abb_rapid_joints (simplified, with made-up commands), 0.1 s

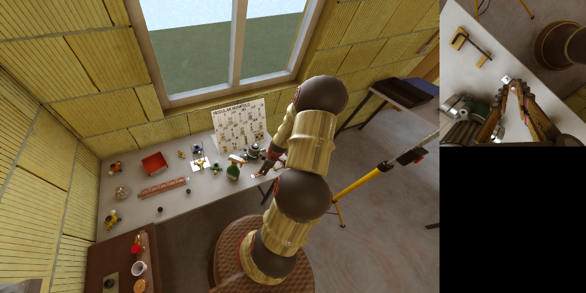R joints 39 25 25 112 15 16 -98, 412 -285 46, 7 3 -100, -69 72 -3, 19. Torso joints 258. Base. Camera 47 158 943, 57 -23 -79, -38 -93 0
MoveAbsJ [39.3,25.0,24.9,111.9,15.2,16.4,-97.7], v10, fine, tool0;
g_MoveTo 19.4;
Set_torso [258.3];
Set_base [0.0,0.0,0.0];

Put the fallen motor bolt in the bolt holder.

MoveAbsJ [37.7,22.1,22.1,112.9,10.1,21.4,-93.9], v200, fine, tool0;
g_MoveTo 12.5;
